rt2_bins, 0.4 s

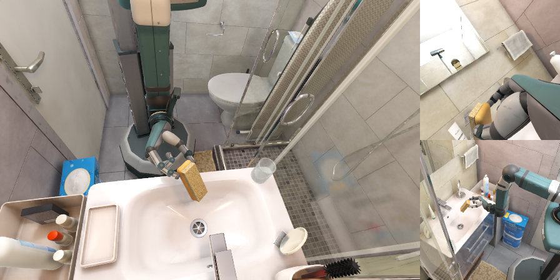R 665 -113 1043, 92 38 -13, 40 -91 13, 26, tips 15 16 124, 15 70 126, 6 44 71. Camera 854 -205 1459, -46 37 -81, 45 88 15

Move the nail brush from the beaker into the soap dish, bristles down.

0 121 75 125 150 93 106 227 128 128 128 128 128 128 128 128 128
